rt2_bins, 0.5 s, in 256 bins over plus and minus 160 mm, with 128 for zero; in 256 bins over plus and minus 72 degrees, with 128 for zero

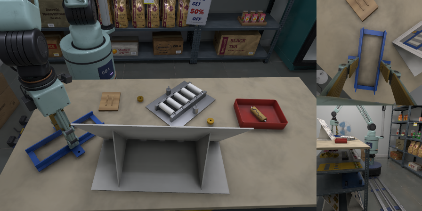R 477 -534 889, 0 0 -100, 98 -22 0, 83. Base. Camera 997 -743 1495, -38 59 -71, 84 55 1

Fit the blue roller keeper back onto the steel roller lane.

0 124 163 180 128 128 128 146 128 128 128
